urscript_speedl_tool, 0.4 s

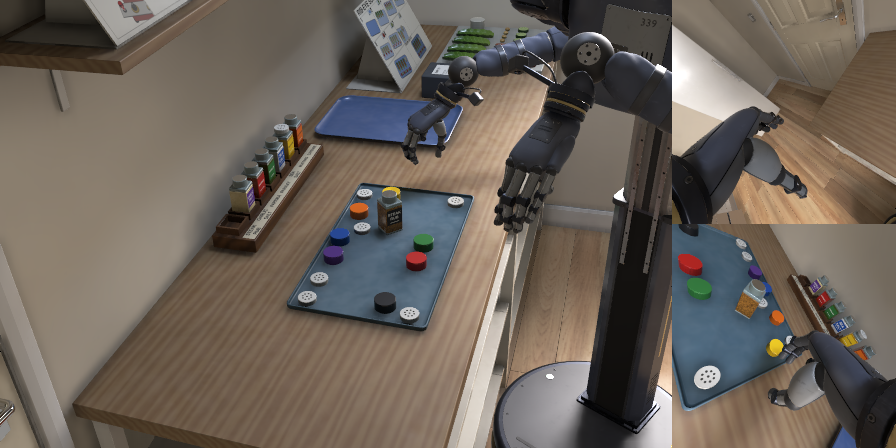R 164 917 1704, 0 100 1, -94 0 -33, 49, tips 15 14 125, 23 79 125, 6 79 126, -10 40 66, -21 39 60. L 242 617 980, 0 100 0, 72 0 70, 96, tips 15 12 123, 21 -106 124, 4 -106 125, -13 -107 122, -28 -104 102. Base. Camera 1882, -4 54 84, 100 7 0

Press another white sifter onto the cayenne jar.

speedl(in_tool([0.163, -0.065, 0.077, 0.00, -0.02, -0.33]), a=5) # right
rq_move(123) # right
set_thumb([0.000, 0.000, 0.000]) # right
set_index([0.000, 0.000, 0.000]) # right
set_middle([0.000, 0.000, 0.000]) # right
set_ring([0.000, 0.000, 0.000]) # right
set_little([0.000, 0.000, 0.000]) # right
speedl(in_tool([0.000, 0.000, 0.000, 0.00, 0.00, 0.00]), a=5) # left
rq_move(0) # left
set_thumb([0.000, 0.000, 0.000]) # left
set_index([0.000, 0.000, 0.000]) # left
set_middle([0.000, 0.000, 0.000]) # left
set_ring([0.000, 0.000, 0.000]) # left
set_little([0.000, 0.000, 0.000]) # left
set_base([0.000, 0.000, 0.000])
